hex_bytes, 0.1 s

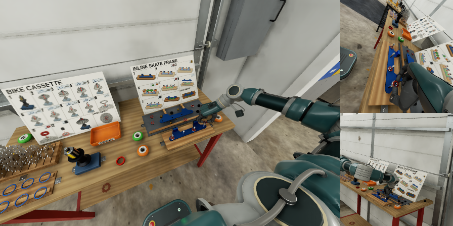R 193 510 388, 0 100 0, -100 0 -1, 8, tips 18 30 107, 18 62 108, 6 44 65, -10 42 58, -22 41 52. Base. Head -23 48. Camera 567, 0 74 67, 100 0 0

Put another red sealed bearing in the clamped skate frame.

803802819800800800F56800800800800800800800800800800800800800800800800800800800800
